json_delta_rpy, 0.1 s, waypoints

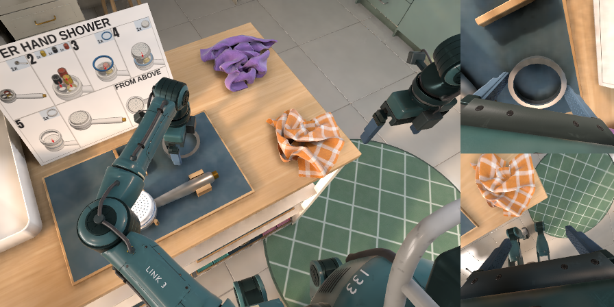R 380 -170 219, 0 0 -100, 0 -100 0, 110. L 563 278 28, 0 0 -100, 95 -32 0, 110. Base. Camera 126 265 751, 46 -14 -88, -22 -97 4

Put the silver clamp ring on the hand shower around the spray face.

{"left": {"rotation": {"roll": -0.7, "pitch": -0.2, "yaw": -0.3}, "grip": 0.86}, "base": {"forward": 0.1, "left": -0.5, "turn_left": 0.0}}
